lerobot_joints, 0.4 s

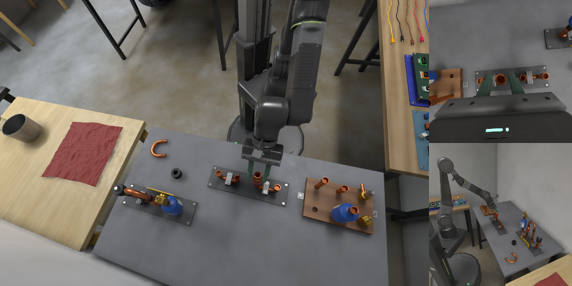R joints 43 20 108 -8 22 13, 354 -382 959, 34 -39 -86, -76 -65 -1, 36. Torso joints 403. Base. Camera 487 -522 1592, -44 13 -89, 54 83 -14
{"j1.pos": 43.3, "j2.pos": 20.1, "j3.pos": 107.5, "j4.pos": -7.8, "j5.pos": 21.8, "j6.pos": 12.7, "grip.pos": 33, "t1.pos": 402.7, "forward.pos": 0.0, "left.pos": 0.0, "turn_left.pos": 0.0}

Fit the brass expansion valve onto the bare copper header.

{"j1.pos": 40.0, "j2.pos": 14.7, "j3.pos": 109.9, "j4.pos": -10.3, "j5.pos": 23.8, "j6.pos": 19.4, "grip.pos": 33, "t1.pos": 402.7, "forward.pos": 0.2, "left.pos": 0.0, "turn_left.pos": 0.0}
